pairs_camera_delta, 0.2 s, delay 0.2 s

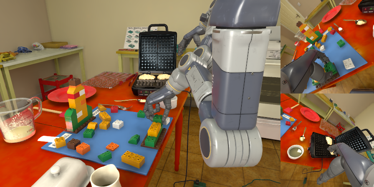R 247 -194 984, 3 93 35, -79 -20 59, 96, tips 15 -12 123, 21 106 124, 4 106 125, -13 107 122, -28 104 102. L 66 91 745, 3 94 35, 95 9 -31, 25, tips 15 -27 124, 24 -67 125, 8 -67 125, -10 -42 56, -22 -41 51. Base. Camera 414, -2 -93 -35

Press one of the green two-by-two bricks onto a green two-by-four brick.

R: position x=-1 y=+0 z=+0 thumb thumb_x=+0 thumb_y=+0 thumb_z=+0 | L: position x=-2 y=+14 z=-1 rotation rx=-0.1 ry=-0.5 rz=-0.2 grip=-15 thumb thumb_x=+5 thumb_y=-41 thumb_z=-19 index index_x=-3 index_y=+22 index_z=-8 middle middle_x=-3 middle_y=+22 middle_z=-9 ring ring_x=+0 ring_y=+0 ring_z=+0 little little_x=+1 little_y=+1 little_z=+1
